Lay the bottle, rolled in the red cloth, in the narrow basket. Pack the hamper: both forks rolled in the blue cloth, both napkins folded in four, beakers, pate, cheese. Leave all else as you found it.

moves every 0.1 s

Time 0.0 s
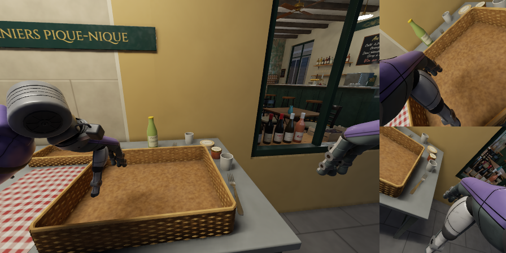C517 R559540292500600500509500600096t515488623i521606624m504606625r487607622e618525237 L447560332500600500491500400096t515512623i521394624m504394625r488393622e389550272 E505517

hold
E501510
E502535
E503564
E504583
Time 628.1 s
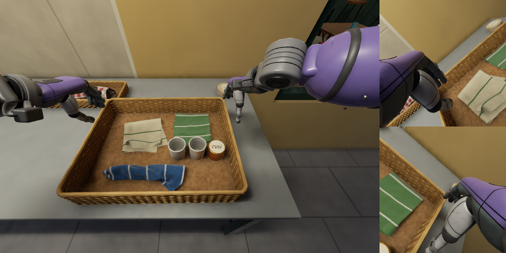C548 R533582342499600502483498599096t515488623i521605624m504606625r487607622e601523278 L433569323505597524479524405033t515477624i521429626m504429626r488428622e372531234 E500549

R518501533500505499500e494498506
R517501533500505499500e490497509
R517500533500506500500
R517500533500506500500
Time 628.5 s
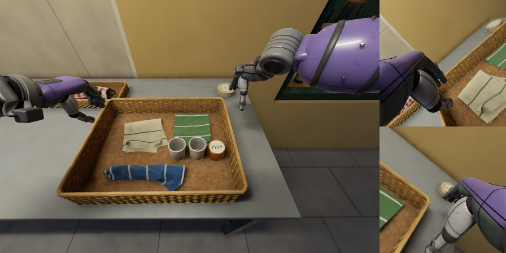C548 R541582359500600501492499600096t515488623i521604625m504606625r487607622e598522281 L433569323505597524479524405033t515477624i521429626m504429626r488428622e372531234 E500549

R519502534499505500500
R518501534499505500500
R516500531500505500500
R510500519
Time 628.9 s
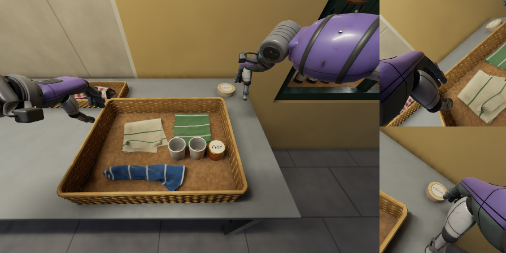C548 R548583372499600499499501600096t515488623i521604625m504606625r487607622e592524286 L433569323505597524479524405033t515477624i521429626m504429626r488428622e372531234 E500549

R504501507
hold
hold
hold
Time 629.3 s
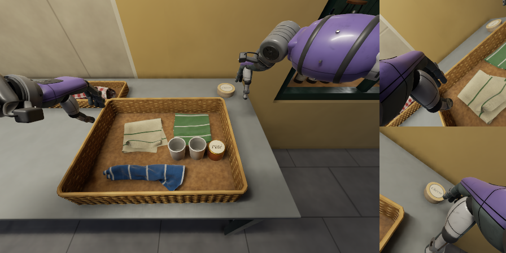C548 R549583373500600500499500600096t515488623i521604625m504606625r487607622e592525287 L433569323505597524479524405033t515477624i521429626m504429626r488428622e372531234 E500549

B503500500
B513501500
B528503500
R500502503 B543504500
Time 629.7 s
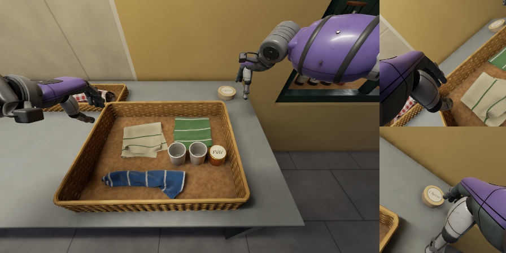C548 R549582373500600500499500600096t515488623i521604625m504606625r487607622e592525285 L432569323505597524479525405033t515477624i521429626m504429626r488428622e372531233 E500549

B552504501
B555504501
B551504501
B540504500
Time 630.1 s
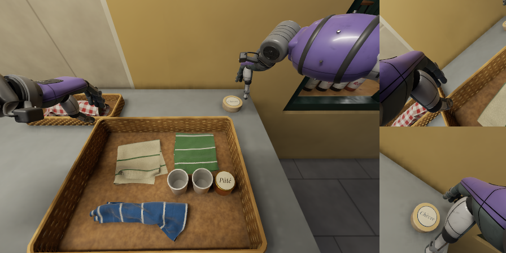C549 R549583373500600499499501600096t515488623i521604625m504606625r487607622e592525283 L433569323505597524479524405033t515477624i521429626m504429626r488428622e372531231 E500549

B526503500
B510501500
hold
hold
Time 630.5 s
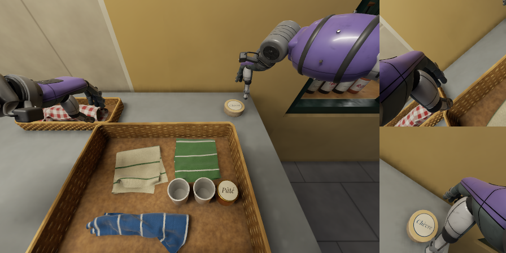C548 R549583373500600500499500600096t515488623i521604625m504606625r487607622e592525287 L433569323505597524479524405033t515477624i521429626m504429626r488428622e372531235 E500549

hold
hold
hold
hold
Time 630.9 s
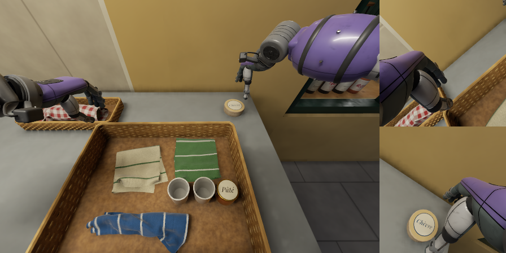C548 R549583373500600500499500600096t515488623i521604625m504606625r487607622e592525286 L433569323505597524479524405033t515477624i521429626m504429626r488428622e372531234 E500549

hold
hold
hold
hold
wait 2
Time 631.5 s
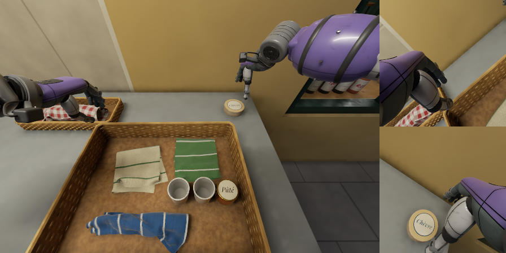C548 R549583373500600500499500600096t515488623i521604625m504606625r487607622e592525286 L433569323505597524479524405033t515477624i521429626m504429626r488428622e372531234 E500549

hold
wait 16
R499509501
R498517502
R498521503
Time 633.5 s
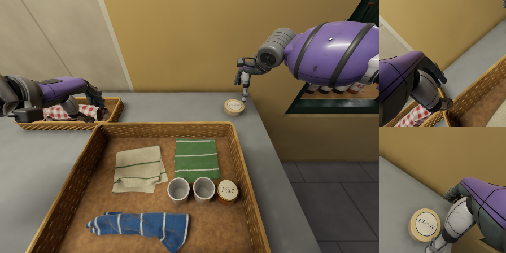C548 R548587373500600500499500600096t515488623i521604625m504606625r487607622e591526287 L433569323505597524479524405033t515477624i521429626m504429626r488428622e372531234 E500549

R499521503
R498521503
R498521503
R498521503
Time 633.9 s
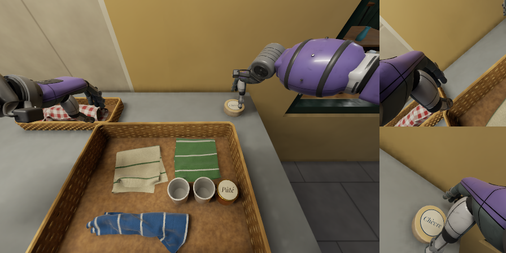C548 R548596375500600500499500600096t515488623i521604625m504606625r487607622e589531288 L433569323505597524479524405033t515477624i521429626m504429626r488428622e372531234 E500549

R499520503
R498516501e495505503
R499511500
R500509500
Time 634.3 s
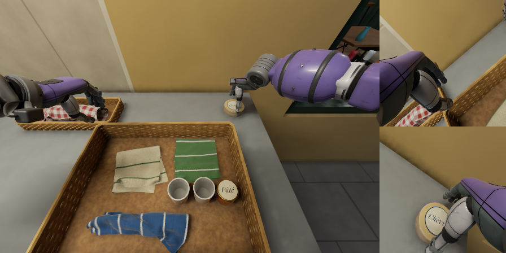C548 R547603375500600500499500600096t515488623i521604625m504606625r487607622e587534290 L433569323505597524479524405033t515477624i521429626m504429626r488428622e372531234 E500549

R501510500
R500510500
R500509500
R500509500
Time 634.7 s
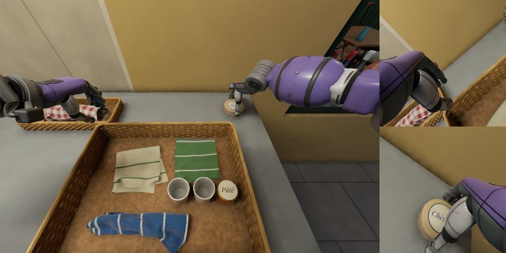C548 R547607375500600500499500600096t515488623i521604625m504606625r487607622e586536290 L433569323505597524479524405033t515477624i521429626m504429626r488428622e372531234 E500549

R500508500
R499508500
R500507500
R500508500
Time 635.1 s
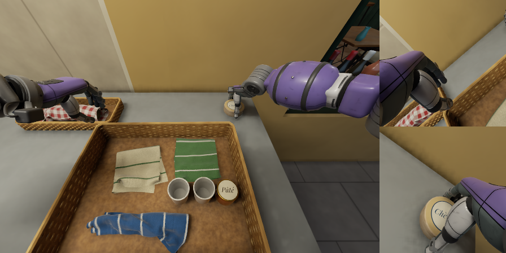C548 R547610375500600500499500600096t515488623i521604625m504606625r487607622e586538290 L433569323505597524479524405033t515477624i521429626m504429626r488428622e372531234 E500549

R500507500
R500505500
hold
hold
hold
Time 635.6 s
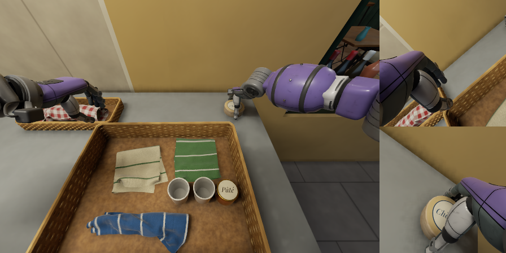C548 R547612375500600500499500600096t515488623i521605625m504606625r487607622e585540290 L433569323505597524479524405033t515477624i521429626m504429626r488428622e372531234 E500549

hold
hold
R500500499
hold
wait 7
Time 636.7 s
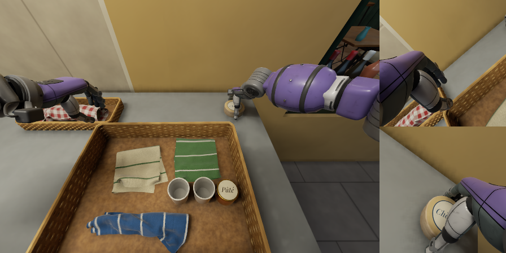C548 R547612375500600500499500600096t515488623i521605625m504606625r487607622e585540290 L433569323505597524479524405033t515477624i521429626m504429626r488428622e372531234 E500549

hold
hold
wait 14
Rt500507502i500496501m500497500r500497500
Ri500495501m500495500r500495500
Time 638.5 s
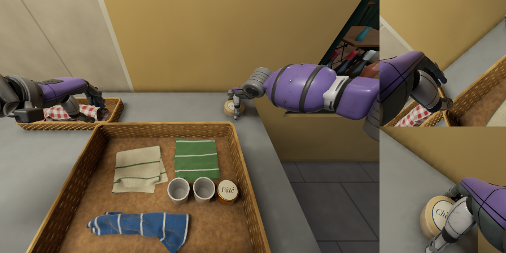C548 R547612375500600500499500600096t515489623i521603625m504606625r487606622e585540290 L433569323505597524479524405033t515477624i521429626m504429626r488428622e372531234 E500549

Ri500501500
Rt500502501m500495500r500496500
Rt500505501i500502499m501500500r500496500
Rt500508501i500497501m501500500
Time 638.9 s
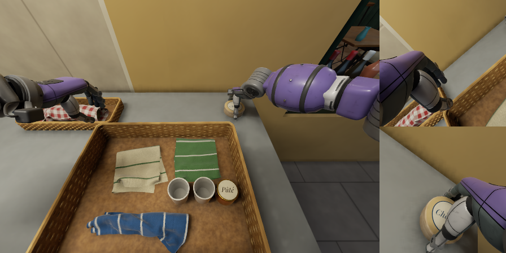C548 R547612375500600500499500600094t515493624i521602625m504600625r487600622e585539290 L433569323505597524479524405033t515477624i521429626m504429626r488428622e372531234 E500549

Rm500501500
Rt500507501i500496501m500499500
Rt500508501i500495501m500498500r500499500
Rt500508501i500494501m500497500
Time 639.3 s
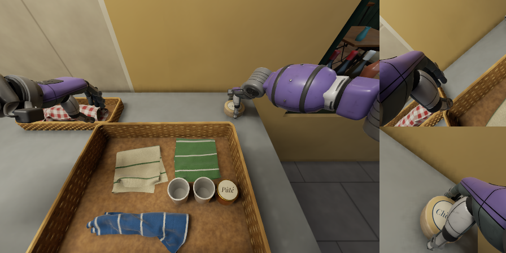C548 R547612375500600500499500600087t515498625i521599626m504600625r487598622e585540290 L433569323505597524479524405033t515477624i521429626m504429626r488428622e372531234 E500549

Rt500508501i500494501r500498500
Rt500508501i500494501m500498500r500498500
Rm500498500r500498500
Rt501509501i499494501
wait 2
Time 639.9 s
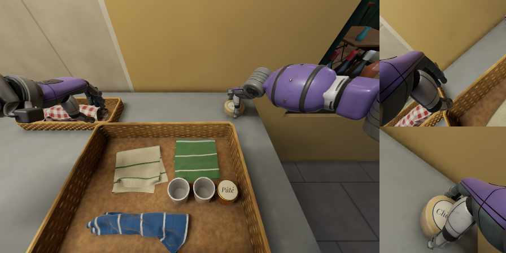C548 R547612375500600500499500600084t515499625i521598626m504598625r488596622e585540290 L433569323505597524479524405033t515477624i521429626m504429626r488428622e372531234 E500549

hold
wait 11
R500497500
R500494500
R500491500
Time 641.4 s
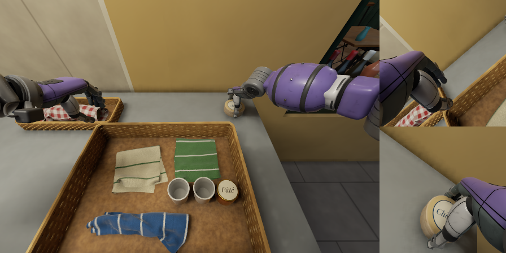C548 R547611375500600500499500600084t515499625i520598626m504598625r488596622e586539290 L433569323505597524479524405033t515477624i521429626m504429626r488428622e372531234 E500549

R500491500
R500491500
R500491500
R499488499
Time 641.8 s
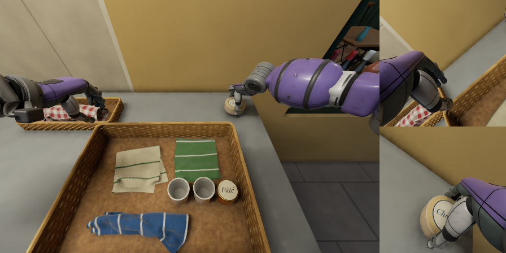C548 R547607375500600500499500600084t515499625i520598626m504598625r488596622e587537289 L433569323505597524479524405033t515477624i521429626m504429626r488428622e372531234 E500549

R499485498e502489501
R499484498
R498484498
R498484498
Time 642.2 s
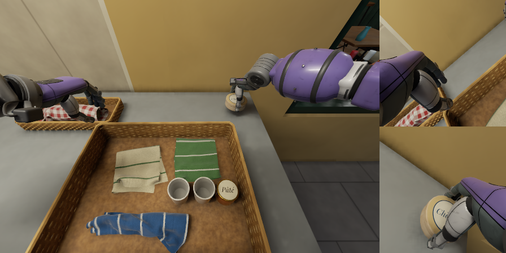C548 R547601374500600500499500600084t515499625i520598626m504598625r488596622e588533289 L433569323505597524479524405033t515477624i521429626m504429626r488428622e372531234 E500549

R498485497
R499490498
hold
hold
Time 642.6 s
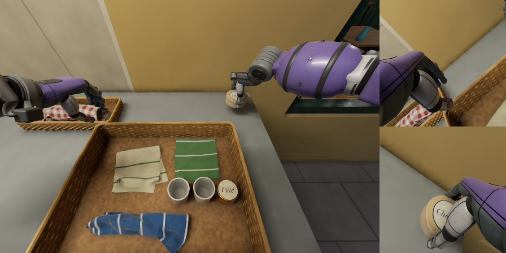C548 R546597373500600500499500600084t515499625i520598626m504598625r488596622e589531289 L433569323505597524479524405033t515477624i521429626m504429626r488428622e372531234 E500549

hold
R497492496500497500500
R494485491500493500500
R493481489500492500500
